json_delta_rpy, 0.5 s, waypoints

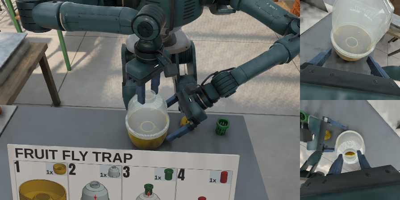R 453 -118 182, 0 -1 -100, 65 -76 1, 43. L 448 -60 52, 6 -79 -61, -100 -8 0, 110. Base. Camera 951 -184 643, -71 10 -69, 13 99 2

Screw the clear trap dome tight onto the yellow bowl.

{"right": {"position": {"x": -0.2, "y": 0.1, "z": -12.0}, "grip": 0.31}, "left": {"position": {"x": 1.1, "y": -13.6, "z": -11.1}}, "base": {"forward": -0.2, "left": 0.0, "turn_left": 0.0}}
